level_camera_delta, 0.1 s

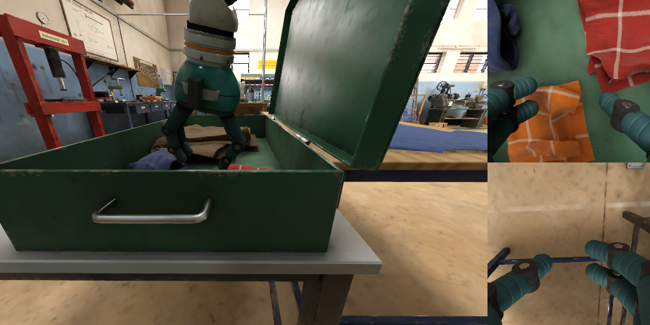R 480 132 56, 0 100 1, -100 0 -1, 29, tips 0 -23 145, 12 22 147, -12 23 146. L -69 95 287, -18 94 28, 95 24 -19, 54, tips 0 36 145, 12 -36 146, -12 -35 146. Base. Head 0 20. Camera 171, 0 34 94, 100 0 0

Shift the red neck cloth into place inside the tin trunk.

R500500500500500500499t500501500i500500500m500500500 L511490499503495487499t500500500i500500500m500500500 B500500500 E499500
